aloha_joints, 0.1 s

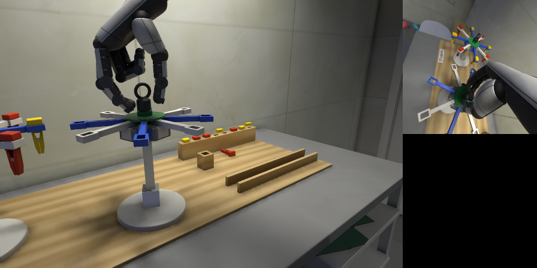R joints -29 21 84 2 70 -74, 561 357 259, -4 -20 -98, 24 95 -21, 37, tips 21 37 176, 34 96 178, 9 96 178, -14 57 94, -31 56 84. Torso joints 461. Base. Camera 64 407 329, 91 -31 -29, -33 -94 -2
[-0.505, 0.366, 1.457, 0.027, 1.213, -1.293, 0.27, 0.021, 0.037, 0.176, 0.034, 0.096, 0.178, 0.009, 0.096, 0.178, -0.014, 0.057, 0.094, -0.031, 0.056, 0.084, 0.461, 0.000, 0.000, 0.000]

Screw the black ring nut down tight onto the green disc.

[-0.488, 0.453, 1.333, 0.017, 1.439, -1.698, 0.28, 0.022, 0.037, 0.177, 0.034, 0.096, 0.178, 0.009, 0.096, 0.178, -0.014, 0.057, 0.094, -0.030, 0.055, 0.084, 0.461, 0.000, 0.000, 0.000]
